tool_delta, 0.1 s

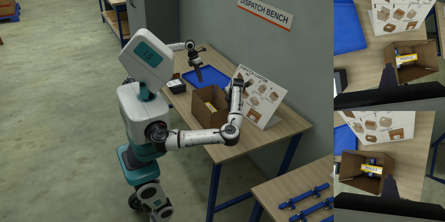R 342 982 1191, 2 93 37, 37 34 -86, 0. L 203 981 1512, 30 93 -24, 38 -34 -86, 0. Base. Camera 2074, -2 64 77, 100 3 0

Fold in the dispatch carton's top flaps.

R500501499500501500501 L500500500500500500500 B500500500
